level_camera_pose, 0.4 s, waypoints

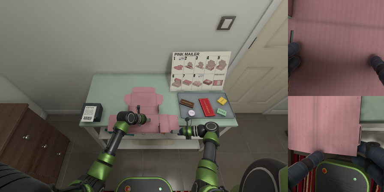R 207 890 342, -44 85 28, 90 42 13, 41, tips 0 -27 144, 12 31 146, -12 31 147. L -32 871 419, -4 92 38, 100 4 1, 103, tips 0 60 146, 12 -60 147, -12 -61 147. Base. Head 0 54. Camera 892, 0 81 58, 100 0 0
R552722335456585528590542513041t500500500i500500500m500500500 L492718355496592538600504501103t500500500i500500500m500500500 B500500500 E500500

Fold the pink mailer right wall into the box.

R545706336456586528590542513046t500495502 L492721354495593537600505501107t500506499m500505501
